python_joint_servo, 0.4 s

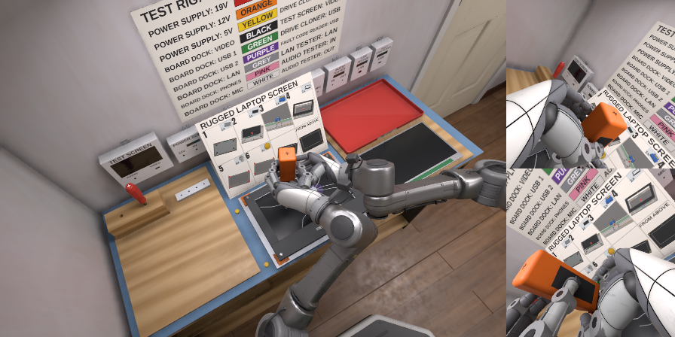R joints 53 32 -58 110 15 -50 148, 686 91 1021, 21 95 -25, 91 -28 -30, 34, tips 14 19 122, 16 91 132, 7 47 80, -11 43 71. L joints 41 18 -41 118 -25 -98 134, 682 93 1081, 85 -40 -33, -42 -91 1, 35, tips 14 -24 134, 26 -75 135, 7 -76 136, -12 -77 131. Torso joints 679. Base. Camera 335 300 1726, 51 -17 -85, -46 -88 -10
right.servo_j([0.929, 0.566, -1.018, 1.916, 0.262, -0.877, 2.589])
right.gripper.move(0.034)
right.move_thumb(0.014, 0.019, 0.122)
right.move_index(0.016, 0.091, 0.132)
right.move_middle(0.007, 0.047, 0.080)
right.move_ring(-0.011, 0.043, 0.071)
left.servo_j([0.717, 0.318, -0.708, 2.067, -0.435, -1.713, 2.335])
left.gripper.move(0.035)
left.move_thumb(0.014, -0.024, 0.134)
left.move_index(0.026, -0.075, 0.135)
left.move_middle(0.007, -0.076, 0.136)
left.move_ring(-0.012, -0.077, 0.131)
torso.move(0.679)
base.move(0.000, 0.000, 0.000)

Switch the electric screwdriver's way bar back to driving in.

right.servo_j([0.929, 0.567, -1.018, 1.917, 0.261, -0.879, 2.590])
right.gripper.move(0.029)
right.move_thumb(0.014, 0.022, 0.126)
right.move_index(0.017, 0.083, 0.132)
right.move_middle(0.007, 0.047, 0.078)
right.move_ring(-0.011, 0.043, 0.070)
left.servo_j([0.717, 0.318, -0.709, 2.067, -0.436, -1.713, 2.335])
left.gripper.move(0.021)
left.move_thumb(0.015, -0.067, 0.117)
left.move_index(0.023, -0.051, 0.127)
left.move_middle(0.006, -0.062, 0.131)
left.move_ring(-0.011, -0.070, 0.130)
